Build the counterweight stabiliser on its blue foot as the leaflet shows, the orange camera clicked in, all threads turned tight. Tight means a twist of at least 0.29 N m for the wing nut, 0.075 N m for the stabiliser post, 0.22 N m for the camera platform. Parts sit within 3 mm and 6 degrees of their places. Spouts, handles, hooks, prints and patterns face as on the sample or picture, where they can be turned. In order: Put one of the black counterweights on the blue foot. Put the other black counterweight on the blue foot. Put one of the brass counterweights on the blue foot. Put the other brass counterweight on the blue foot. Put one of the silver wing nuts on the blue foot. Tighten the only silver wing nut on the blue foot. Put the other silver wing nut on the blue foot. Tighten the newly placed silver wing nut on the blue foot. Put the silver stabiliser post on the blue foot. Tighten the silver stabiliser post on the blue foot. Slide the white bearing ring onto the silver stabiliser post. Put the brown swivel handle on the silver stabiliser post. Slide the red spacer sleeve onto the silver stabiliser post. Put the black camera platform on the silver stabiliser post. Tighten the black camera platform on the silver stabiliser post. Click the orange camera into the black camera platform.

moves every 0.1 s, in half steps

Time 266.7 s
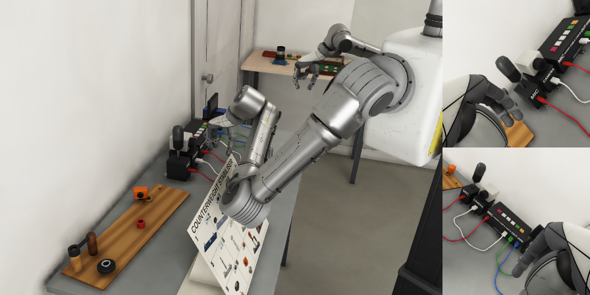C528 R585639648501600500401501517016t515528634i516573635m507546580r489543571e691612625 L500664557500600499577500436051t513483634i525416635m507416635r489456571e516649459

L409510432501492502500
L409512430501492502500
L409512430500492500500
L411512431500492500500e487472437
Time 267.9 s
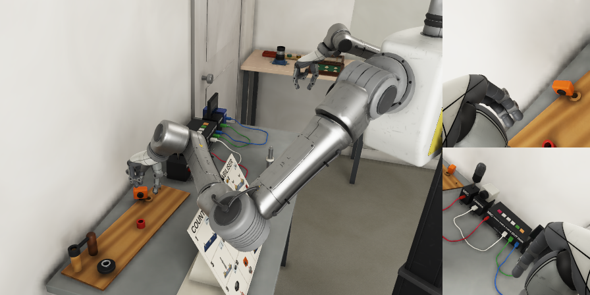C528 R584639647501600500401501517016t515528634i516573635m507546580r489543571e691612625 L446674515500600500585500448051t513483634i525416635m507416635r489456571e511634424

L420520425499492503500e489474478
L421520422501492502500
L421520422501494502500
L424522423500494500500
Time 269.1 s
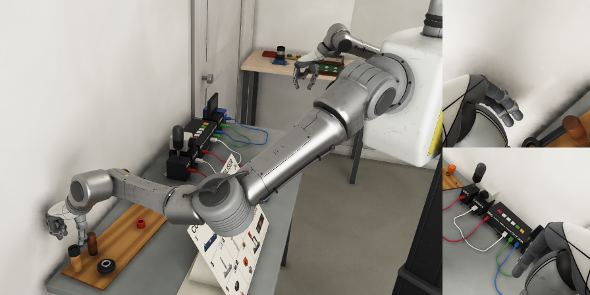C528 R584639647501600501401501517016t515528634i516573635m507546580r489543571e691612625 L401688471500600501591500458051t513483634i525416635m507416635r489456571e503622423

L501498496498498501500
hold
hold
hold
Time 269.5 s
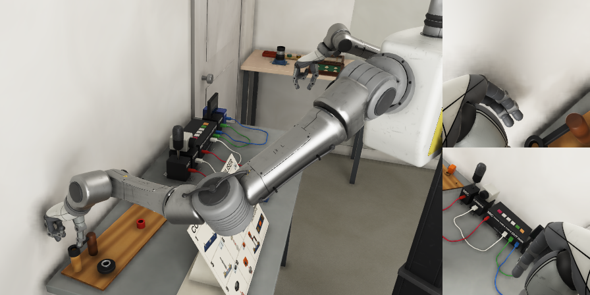C528 R584639647501600501401501517016t515528634i516573635m507546580r489543571e691612625 L401688470500600500591500459051t513483634i525416635m507416635r489456571e503622423

hold
hold
L504496501
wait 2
L504500501t500499500
L506510500t501495500i500504500m500504500
L508524500t501494500i500505500m500505500
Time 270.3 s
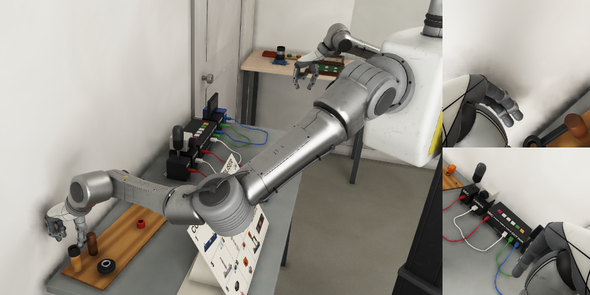C528 R584639647501600501401501517016t515528634i516573635m507546580r489543571e691612625 L401689471500600500591500459049t513482634i525417635m507416635r489456571e503623423

L508534500t501495500i500505500m500505500
L506534500t501495500i500505500m500505500
L504526501t501495500i500505500m500505500
L504516499t501495500i500505500m500505500
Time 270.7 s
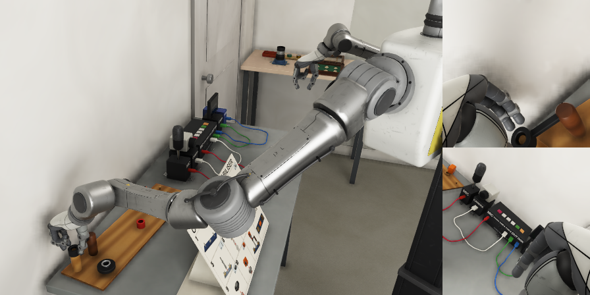C528 R584639647501600501401501517016t515528634i516573635m507546580r489543571e691612625 L402696471500600500591500459035t514475634i525424635m507424635r489456571e504626426

L504508499t501495500i500505500m500505500
L502500499t501495500i500505500m500505500
Lt501495500i500505500m500505500
Lt500500499i500501500m500505500
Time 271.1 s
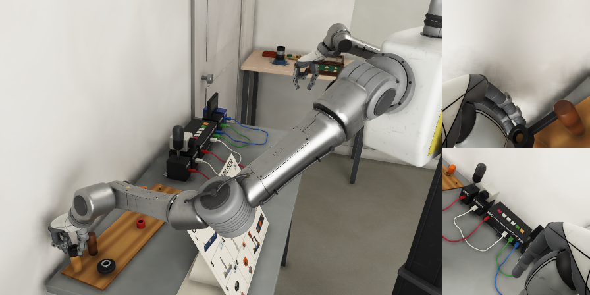C528 R584639647501600501401501517016t515528634i516573635m507546580r489543571e691612625 L402697471500600500591500459026t515471635i525429636m507429636r489456571e504626426

Lt501489497i500505498m500504498r500500499
Lt502478493i499510497m499508496r500500497
Lt503470489i498513495m499512494
Lt503472490i498514496r500500497
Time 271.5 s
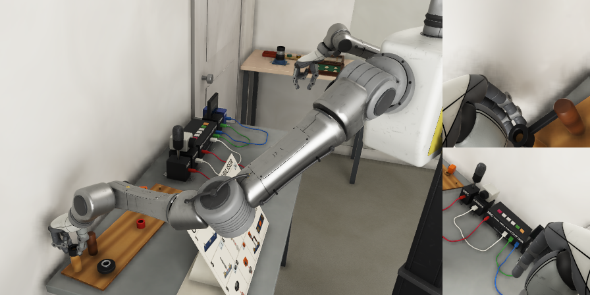C528 R584639647501600501401501517016t515528634i516573635m507546580r489543571e691612625 L402697471500600500591500459022t515469634i526429635m506431635r489456569e504626426

Lt503473490r500500497
Lt502474491i498515495r500500497
Lt502474491i497516495r500500497
Lt502474491r500499497
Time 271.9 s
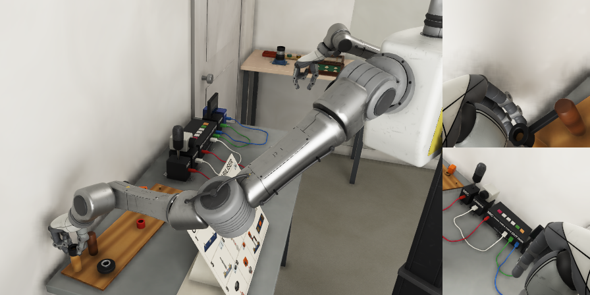C528 R584639647501600501401501517016t515528634i516573635m507546580r489543571e691612625 L402697471500600500591500459021t516468633i527429635m506431634r489456565e504626426

Lt502474491r500499497
Lt502474491r500499497
L504492499t502474491r500499498
L504466499t502474491
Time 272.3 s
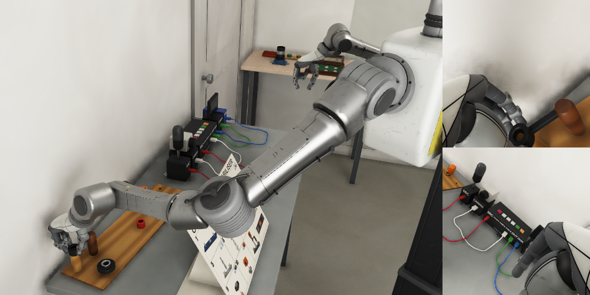C528 R584639647501600501401501517016t515528634i516573635m507546580r489543571e691612625 L402697471500600500591500459021t516468634i526429635m506431634r489455561e504626426

L507440502t502474491r500498499
L526434511t502474491
L552444519t502474491
L573452538t502474491
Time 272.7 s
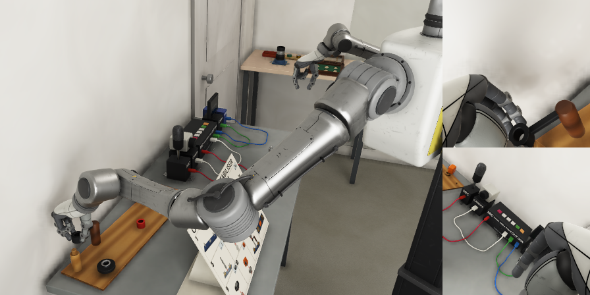C528 R584639647501600500401501517016t515528634i516573635m507546580r489543571e691612625 L405687472499600500591500459021t516468634i526429635m506431634r489453560e506623418

L584454553t502474491
L587460569t502474491
L585468578t502474491
L583476585t502474491
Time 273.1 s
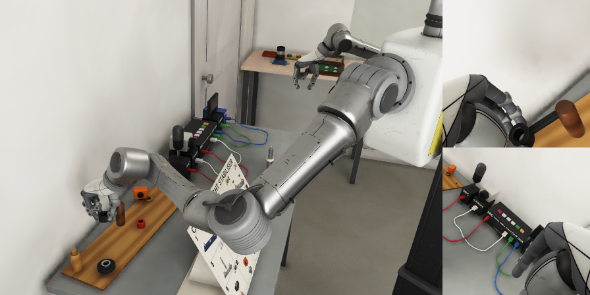C528 R584639647501600500401501517016t515528634i516573635m507546580r489543571e691612625 L424678486499600499591501459021t516468634i526429635m506431634r489453560e511626414

L581480586t501474491
L579482586t501474491m500510496e501526531
L580486588t501474491e499526538
L579488586t501474491
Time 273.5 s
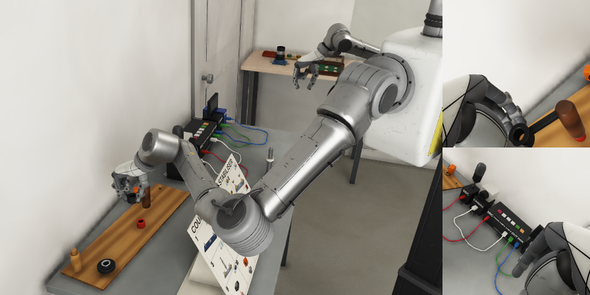C528 R584639647501600501401501517016t515528634i516573635m507546580r489543571e691612625 L440675504499600500591501459021t516468634i526429635m506431634r489453560e513632419

L579488584t501474491
L581490586t501474491
L583492585t501474491
L585492582t501474491
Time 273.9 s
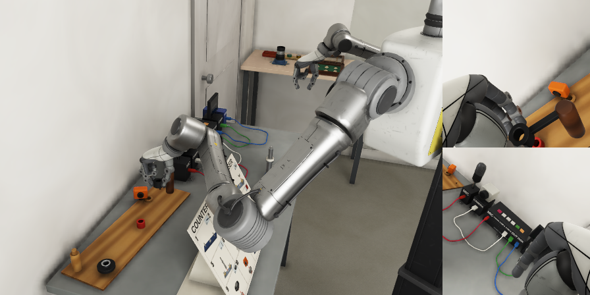C528 R584639647501600501401501517016t515528634i516573635m507546580r489543571e691612625 L457673522499600499591501459021t516468634i526429635m506431634r489453560e514640431

L584492581502502499500t501474491i497517495
L585494578t501474491e507530569
L587496576t501474491e510528572
L588494573t501474491e513528576
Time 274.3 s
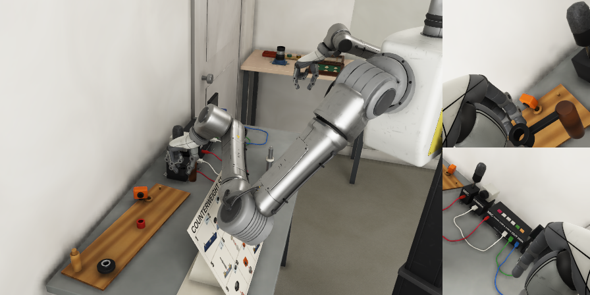C528 R584639647501600500401501517016t515528634i516573635m507546580r489543571e691612625 L474672538499600500591501459021t516468634i526429636m506431634r489453560e516647444

L590494574t501474491e518526578
L591494570t501474491i497517494e523526579
L592496567t501474491e525524580
L596496566t501474491e530522581
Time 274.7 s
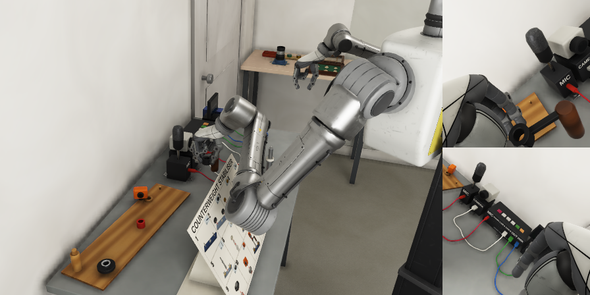C528 R584639648501600500401501517016t515528634i516573635m507546580r489543571e691612625 L491671552499600500591501459022t516468634i526429636m506431634r489453560e521652460

L596494564t500474491e534518582
L596494560t500474491e537514578
L598494559t500474491e541512577
L601494556t500474491e545512576
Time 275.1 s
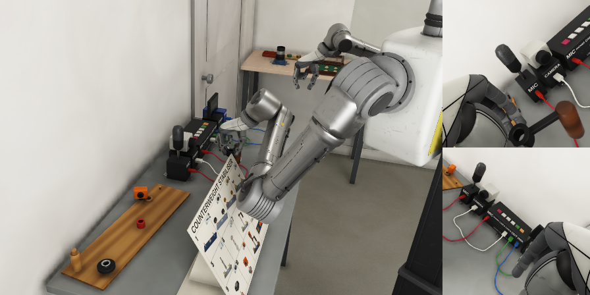C528 R584639648501600500401501517016t515528634i516573635m507546580r489543571e691612625 L514670567499600500591501459022t516468634i526429636m506431634r489453560e529656476

L600494552t500474491e546508574
L603492549t500474491e550506572
L603494547t500474491e553502569
L595494542t500474491
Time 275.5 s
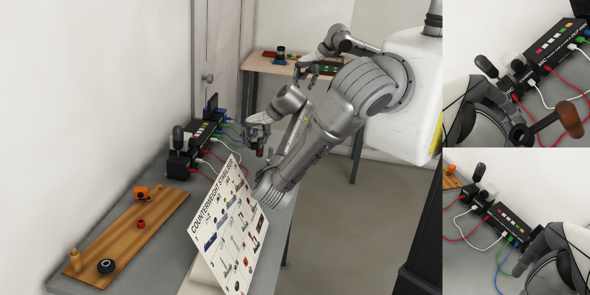C528 R585639648501600500401501517016t515528634i516573635m507546580r489543571e691612625 L535669579499600500591501459022t516468634i526429636m506431634r489453560e540657491

L582494535t500474491
L562494523t500474491
L540494513501502497500t500474491
L518496505t500474491
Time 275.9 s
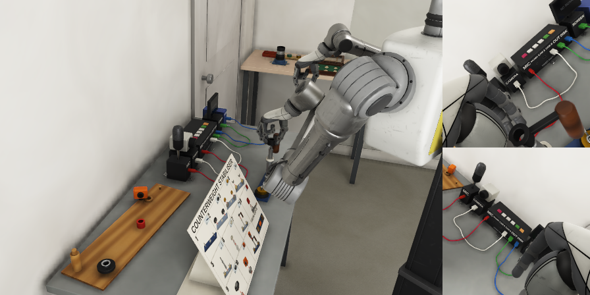C528 R585639648501600500401501517016t515528634i516573635m507546580r489543571e691612625 L549668585499600500591501458022t516468634i526429636m506431634r489453560e548657499

Lt499474491m501509497
Lt499474491
Lt499474491
Lt499474491
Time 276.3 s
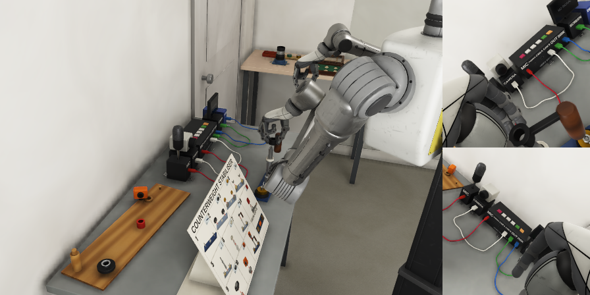C528 R584639648501600500401501517016t515528634i516573635m507546580r489543571e691612625 L550668585500600500591500458022t516468634i526429636m507431635r489453560e549657499

Lt499474491
L498500494t499474491
L496500493t499474491
Lt499474491
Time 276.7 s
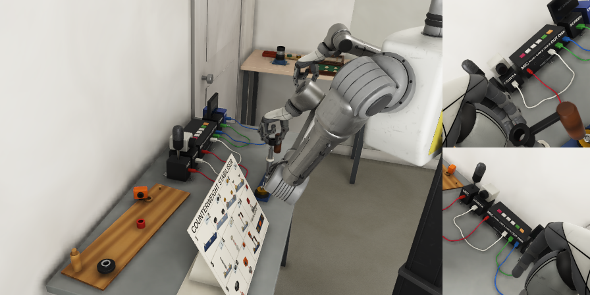C528 R585639648501600500401501517016t515528634i516573635m507546580r489543571e691612625 L549668585500600500591500458022t515468634i526429636m507431635r489453560e549658499

Lt499474491
Lt499474491
Lt499474491
L501498497500498500500t499474491
L499498496503492497500t499474491
L496496495506488494500t499474491
